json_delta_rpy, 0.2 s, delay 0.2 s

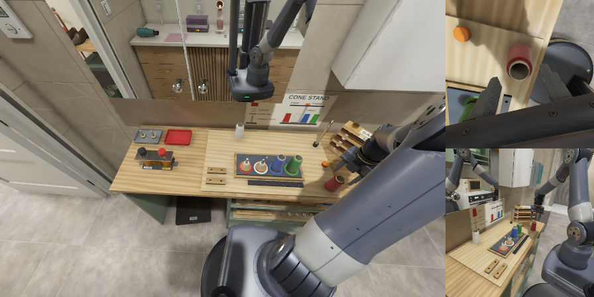R 422 -227 129, 0 0 -100, -76 -65 0, 58. Base. Camera 13 170 718, 58 14 -80, 23 -97 0

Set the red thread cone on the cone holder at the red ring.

{"arm": {"position": {"x": 0.4, "y": -0.1, "z": -15.8}}}
